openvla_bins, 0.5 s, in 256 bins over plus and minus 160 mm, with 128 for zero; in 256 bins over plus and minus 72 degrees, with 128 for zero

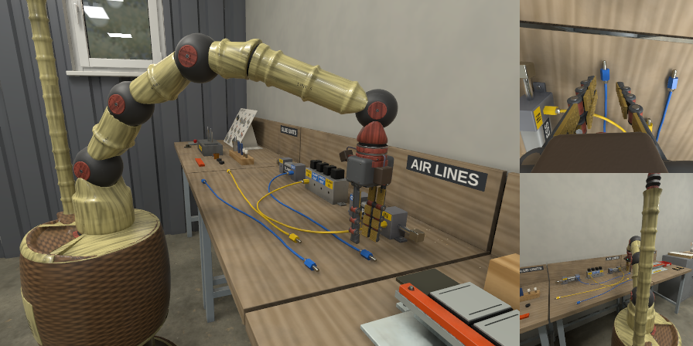R 238 136 688, -1 97 26, -90 11 -43, 34. Base. Camera 365, 0 -97 -25

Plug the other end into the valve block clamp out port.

129 154 135 127 127 128 53 128 128 128
